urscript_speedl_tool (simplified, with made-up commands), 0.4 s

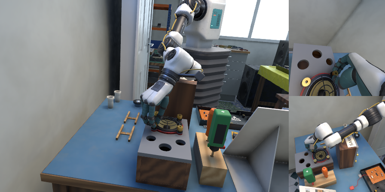R 57 317 577, 1 100 0, -76 1 -66, 9, tips 14 35 123, 24 59 125, 6 59 124, -9 40 60, -21 40 55. Base. Camera 456, 2 36 93, 100 -7 0

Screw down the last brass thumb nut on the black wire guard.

speedl(in_tool([0.003, 0.000, 0.001, 0.00, 0.01, 0.37]), a=5)
rq_move(255)
set_thumb([0.004, 0.005, -0.002])
set_index([0.000, -0.002, -0.001])
set_middle([0.001, -0.003, 0.000])
set_ring([-0.002, 0.002, -0.006])
set_little([-0.001, 0.004, -0.007])
set_base([0.000, 0.000, 0.000])
